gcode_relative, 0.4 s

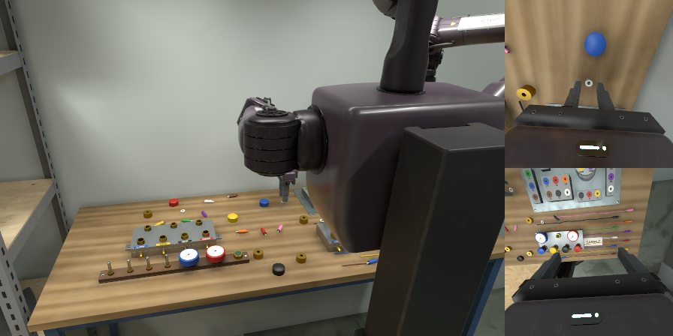R 405 -315 344, 0 0 -100, 0 -100 0, 110. L 594 25 34, 0 0 -100, 100 0 0, 30. Base. Camera -482 380 673, 89 -19 -42, -21 -98 1

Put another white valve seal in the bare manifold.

T2 G91 G1 X0.7 Y0.2 Z-15.7
